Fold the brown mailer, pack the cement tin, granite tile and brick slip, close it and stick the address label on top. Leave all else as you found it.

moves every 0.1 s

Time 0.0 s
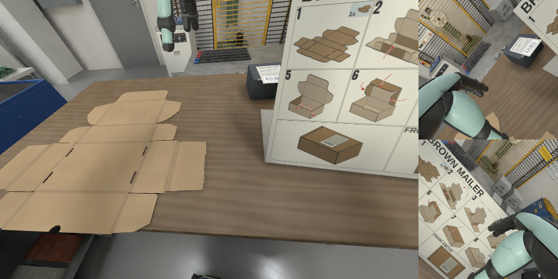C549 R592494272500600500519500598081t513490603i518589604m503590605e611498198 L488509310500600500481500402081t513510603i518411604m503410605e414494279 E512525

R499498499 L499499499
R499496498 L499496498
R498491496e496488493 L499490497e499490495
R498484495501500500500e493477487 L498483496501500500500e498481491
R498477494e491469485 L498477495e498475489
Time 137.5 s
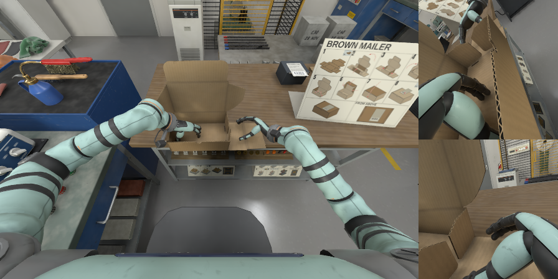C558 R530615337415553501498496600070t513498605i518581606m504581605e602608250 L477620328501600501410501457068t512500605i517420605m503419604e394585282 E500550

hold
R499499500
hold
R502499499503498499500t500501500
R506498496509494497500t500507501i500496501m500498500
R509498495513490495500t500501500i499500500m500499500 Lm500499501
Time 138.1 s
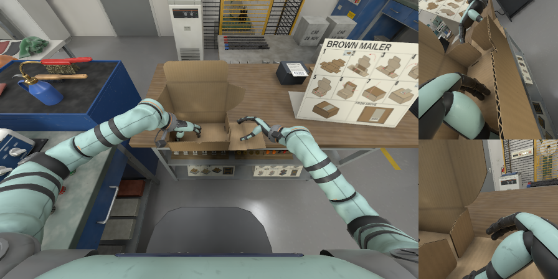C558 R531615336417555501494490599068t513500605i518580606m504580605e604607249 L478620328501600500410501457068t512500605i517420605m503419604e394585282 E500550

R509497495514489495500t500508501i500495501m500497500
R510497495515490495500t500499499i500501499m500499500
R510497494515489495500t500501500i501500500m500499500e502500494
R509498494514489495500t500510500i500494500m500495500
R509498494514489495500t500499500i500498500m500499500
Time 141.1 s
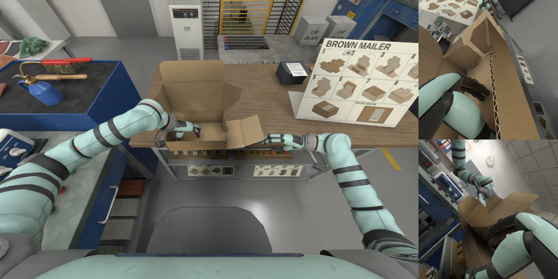C558 R556618320437576516426435517052t513506605i518572605m504571606e608606241 L477620328501600501410501457070t512502604i517420606m503420604e393586282 E500550

R482466504500497500500m500509500
R480467504500496500500m499505499
R477470505500495500500m499502499
R473473506500493500500m499500499
R470477507500492498500m500499500
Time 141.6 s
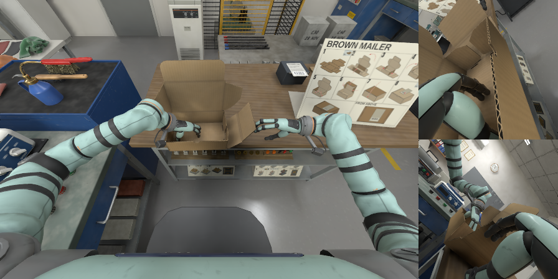C558 R544601323436577510424436510056t513506605i518572605m503577605e610601252 L477620328501600501410501457070t512502604i517419606m503420604e394585282 E500550

R467481507500491496500t500502500i500498500
R465485507500490495500t500510499i500493500m500497500e487493537
R464489507500492493500t500509499i500494500
R463494507500495491500t500502500i500499500m500499500
R466500505500497489500t500492500i500507500m500502500
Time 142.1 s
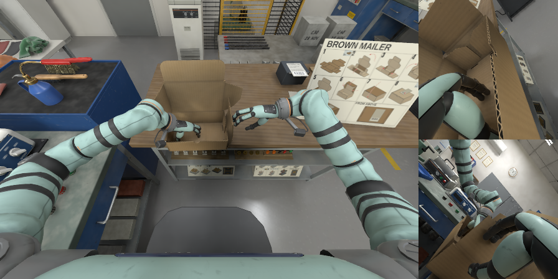C558 R525595326446584501416446498044t513514604i518567605m503574605e603596272 L477620328501600501410501457070t512502604i517419606m503420604e394585282 E500550

R472505502500499486500t500486500i500512500m500505500
R480508500500500483500t500494500i500504500m500499501
R485511499500500482500t500493500i500508500m500504501
R487514499500500482500i500506499m500502500
R490516500500500482500t500497500i500506499m500504500
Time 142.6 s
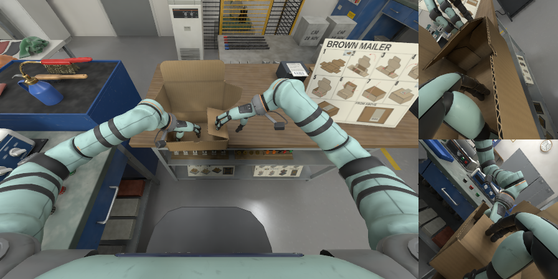C558 R514601327474597500403474497064t513501605i518578606m503576605e599588284 L477620328501600501410501457070t512502604i517419606m503420604e394585282 E500550

R493516500501500484500t500504500i500497500m500498500
R495514500501500488500i500497500m500498500
R497512500500500492500t500515500i500489501m500493500
R499511500500500494500t501530496i499480499m500488499
R499512500500500495500t501524497i499483499
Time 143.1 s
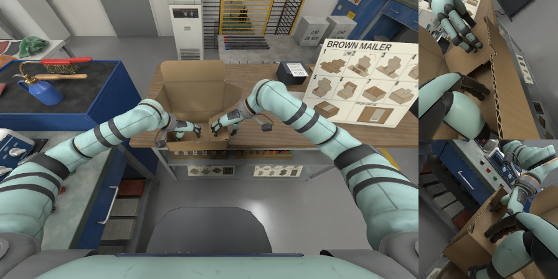C558 R513609327495600500400495497042t513516605i518570606m503571605e595585290 L478620328501600501410501457070t512501604i517419606m503419604e394585282 E500550

R500513500500500496500t501515497i500485498m500488499
R501513499t501509497i500487498m500489499
R502514500500500499500t501511496i500490498m500491499
R503512500t501513496i500492499m500492499e498510495
R504509501t501514496i500492498
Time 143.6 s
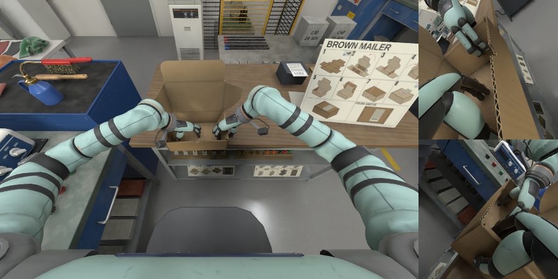C558 R513615327499600501400499497020t513526602i518558604m503559604e594587289 L478620328501600501410501457070t512501604i517419606m503419604e394585282 E500550

R506509502i500489497m501493499
R507509502t501514495i500488497m501492498
R508509502t501515495i499487497
R508509501
R508510501t501515495i499485496m500490498
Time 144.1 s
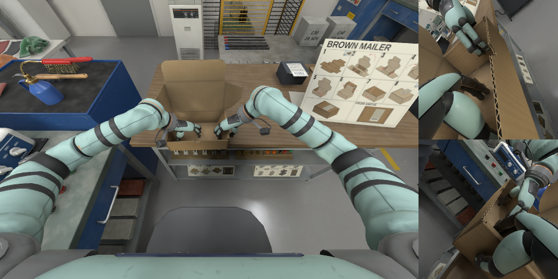C558 R515615327498600501400498497018t514529602i518560604m504561604e596588288 L478620329500600501410501457070t512500604i518418605m503418604e395585283 E500550

Rt501515494i500483496m500489498
Rt502516494
Rt502517493i499482495m500488497
hold
Rt502518492i499480494m500487497
hold
Rt502520491i500479494m500486496
hold
Rt503521490i499478493m501485496
Rt503522489i499477493
Rt503523488i499477492
hold
Rt503524487i499475491m500484495
Rt503525486
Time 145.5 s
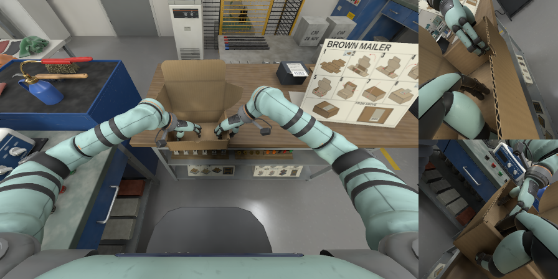C558 R515615327497600501400497496017t513531602i516560604m503561605e596588288 L478620329500600501410501457070t512500604i518418605m503418604e395585283 E500550

hold
Rt504527486i502474491m501483495
Rt505527484i502473490
hold
hold
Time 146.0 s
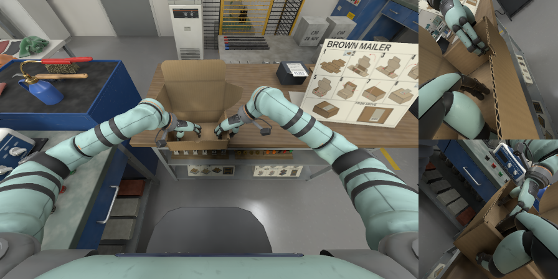C558 R515615327497600501400497496017t513531601i514560604m503561605e596588288 L478620329500600501410501457070t512500604i518418605m503418604e395585283 E500550

hold
hold
hold
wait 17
R505506503
R504503503500500498500
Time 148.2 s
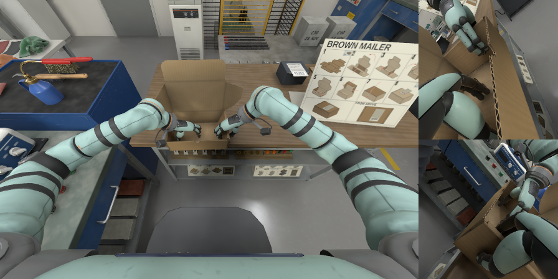C558 R515615327497600501400497496015t513531601i514559604m503559605e596588288 L478620329500600501410501457070t512500604i518418605m503418604e395585283 E500550

R502500502500499498500
R501497502
R499495501t504528484i502482494m501489497
hold
R499496499500500500500t504529482i502481492m500488496
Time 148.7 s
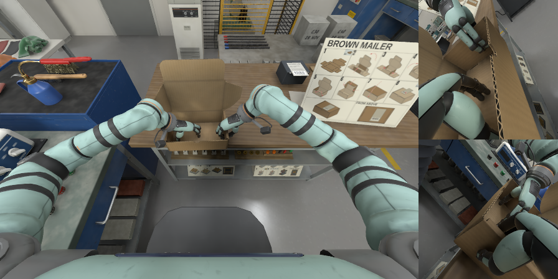C558 R515614327499600501400499495003t514534601i516550604m504550604e595586288 L477620328501600501410501457070t513502604i518419606m503420604e394585281 E500550

Rt504531481i500478490m500486495
hold
Rt504532480m500486494
hold
Rt504533478m499487493
hold
R499501500
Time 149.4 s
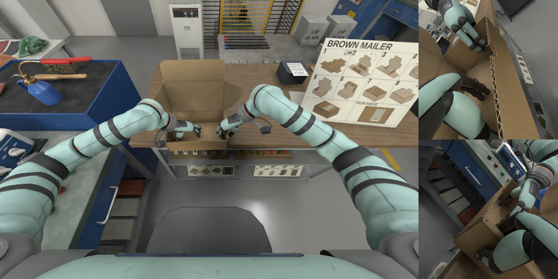C558 R515614327499600501400499495003t515534602i517549604m504549605e595586288 L477620328501600501410501457070t512502604i518419606m503420604e394585281 E500550

R499504500t502526486i500484493m500490495
Rt501510496i500494498m500497499
Rt500499500i499501500m500501500
R500504500i499502500m500502500
Rt500499500i499502500m500502500
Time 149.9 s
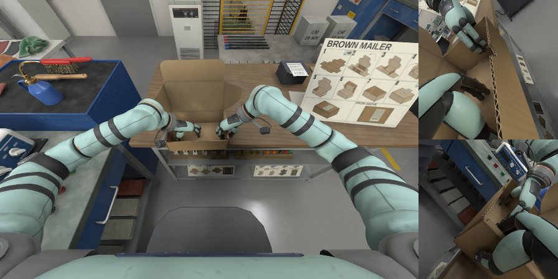C558 R514615327499600501400499495007t514531603i518550605m504550605e595587288 L478620328501600501410501457070t512502604i518419606m502419604e394585282 E500550

Rt500499499i499502500m500503500
Rt500495500i499505500m500505500
R500499499t499492501i500506500
Rt499492502i501505501m500504501
R500497500t499492502i501505501m500505501
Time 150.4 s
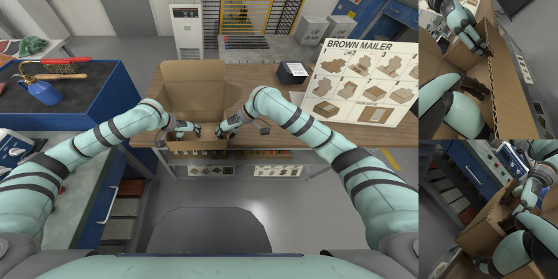C558 R514616327499600501400499495020t514524603i517557605m504556605e595587288 L478620328501600501410501457070t512502604i518419606m503419604e394585282 E500550

R499495500t499495501m500504500
R499494500t499494500i500505500m500506500
R499494500i500504500
hold
Rt500498500
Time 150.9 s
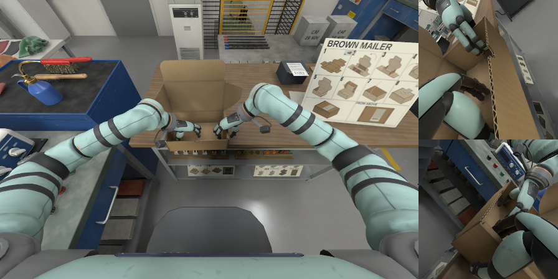C558 R514613327499600501400499495035t512516604i518563605m504563606e595586289 L478620328501600501410501457070t512502604i518418606m503419604e394585282 E500550

hold
hold
R500480503t500502500i500498500m500498500
R501463506t501507499i500495499m500497499
R503465507500503500500t500502500i500498500m500497500
R504474506500507500500t501507499i500495499m500497499
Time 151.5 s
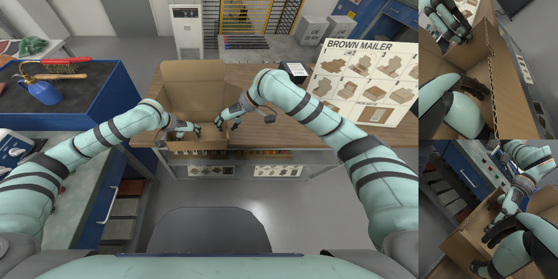C558 R515602329499600501400499497028t513519604i518560605m504561605e596578293 L478620328501600501410501457070t512502604i518418606m503419604e394585282 E500550

R507484505500511500500t501519495i500487497m500493498
R509494504500512500500t500502500i500498500m500499500
R506504502500508500500t499494502i500505501m500502501
R502510500e499511495
R500511500
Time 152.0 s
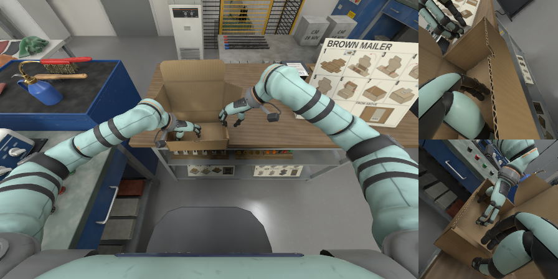C558 R518600331499600501401499512025t513521604i518559605m504559605e599578291 L477620328501600501410501457070t512502604i518418606m503419604e394585282 E500550

R500510500
R501511500
R501513500
R502512500m500502503
Rm500503505
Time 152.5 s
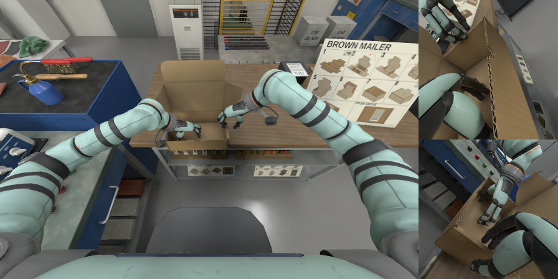C558 R517603331498600502401498512026t512520605i518560605m504558601e599580291 L478620328500600501410501457070t512501604i518418605m502419604e394585283 E500550

Rm500503505
Rm500503506
R504507501m500504506
R509493502498500500500m500505507
R515479503499500503500m500505506
R520478507500499510500
